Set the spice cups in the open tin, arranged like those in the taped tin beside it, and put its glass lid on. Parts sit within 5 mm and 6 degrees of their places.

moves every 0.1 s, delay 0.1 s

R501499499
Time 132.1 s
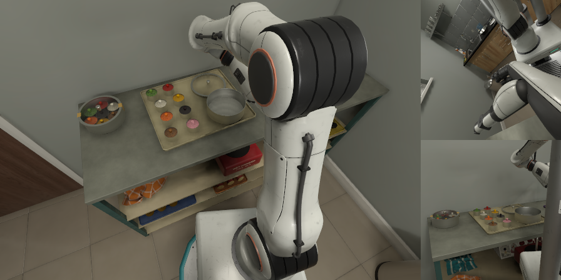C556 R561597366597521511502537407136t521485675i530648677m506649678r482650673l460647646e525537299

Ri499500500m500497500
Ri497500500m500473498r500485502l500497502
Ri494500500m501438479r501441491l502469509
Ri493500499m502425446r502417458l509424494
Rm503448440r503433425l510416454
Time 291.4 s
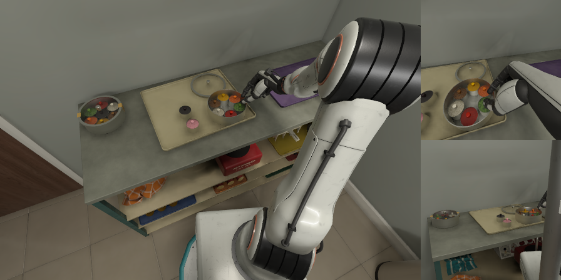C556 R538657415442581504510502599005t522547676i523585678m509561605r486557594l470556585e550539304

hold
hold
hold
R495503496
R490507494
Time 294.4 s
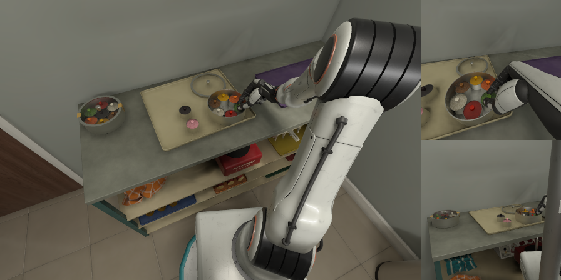C556 R534665411443582504509502600000t522551676i523582678m510563591r486561581l469559574e549540306

R500501499t500506498i501493498m500500499r500500499
Rt500507498i501492498l500501499
Rt500509498i501491497m500500498r499501498
Rt500507498i501493498m500500499
Rt500502499i500498499m500500501r500500501l500499500
Rt500499500i500501500m500500501l501499501
Rt500498500i500502500l501499501
R500499499
R499490499
R497478499
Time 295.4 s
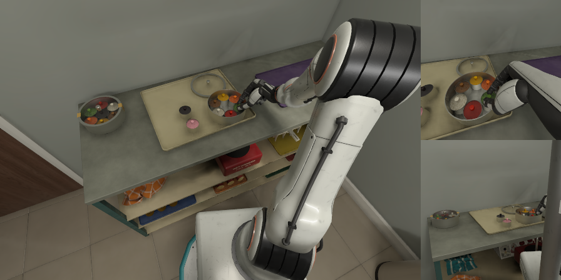C556 R534665411443582504509502600003t523549676i523583678m510564591r486560582l469558574e549540305

R486472499500498500500i500501500m500499502r500499501l500499502
R473473500500495500500t499499500i499502500m500497505r500499503
R462484501500493500500m499499505r500496505l501498507
R457494501500491500500t499498501m499497506r500496506
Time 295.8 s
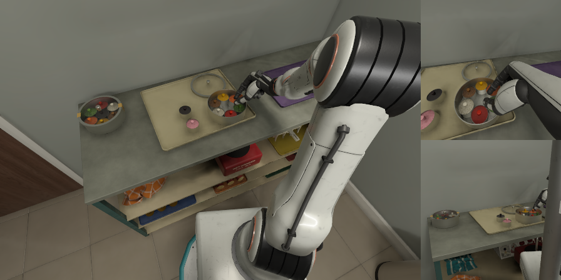C556 R525654412443582501505502600003t522549676i522584678m510561594r486559584l469557576e544537300

R455500501500489501500m499500509r500497505
R454500501501489501500i500501500r500500503l500500503
R454500501501489501500m500502505r500500503
R455500501500489501500l500500503
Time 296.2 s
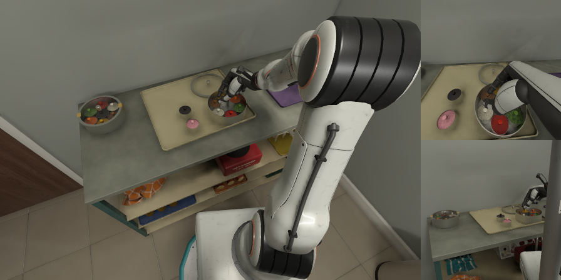C556 R505654412443582492489502599005t522547677i522586678m509561604r486556590l469556582e540539304

R454500501500489501500r500501502l501500502
R455500501501490501500m500500501r500501502
R457502501501492500500
R460505500500494500500
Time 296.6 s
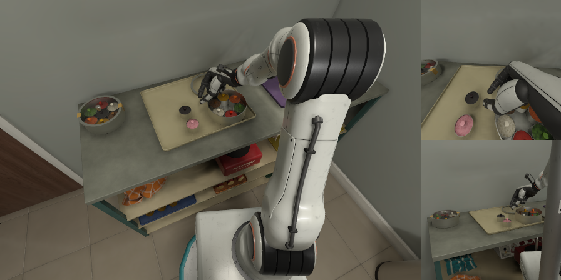C556 R488654412445582484475502597006t522547677i522586678m509562605r486556593l470556585e536541309

R468507500500497501500
R478508500501499501500
R489505499
R498501499
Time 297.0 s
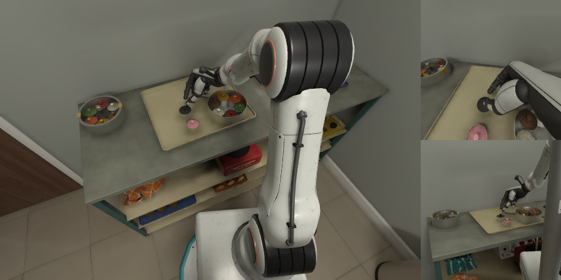C556 R473658412446582480468502595006t522547677i522586678m509561605r486557593l470556585e531543313

hold
hold
hold
hold
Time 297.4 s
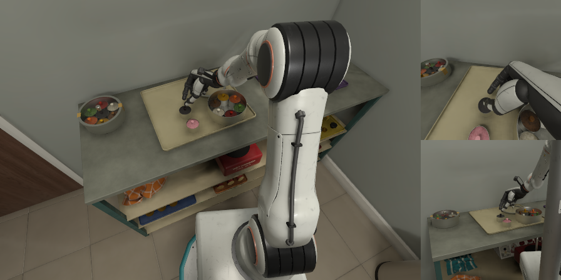C556 R473658412446582481469502595006t522547677i522586678m509561605r486557593l470556585e531543313

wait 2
R501499500
hold
R501499499
hold
R499501496
R497504492
R496509491
